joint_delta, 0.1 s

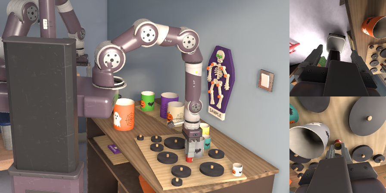R joints 72 56 31 88 0 4 0, 167 -521 48, 0 0 -100, -95 -30 0, 24. L joints -25 28 18 101 0 33 25, 414 22 274, 0 0 -100, 0 -100 0, 94. Torso joints 838. Base. Camera -1300 -417 807, 94 6 -33, 8 -100 3

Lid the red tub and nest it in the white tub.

R495473502522498503502500 L500500500500500500499500
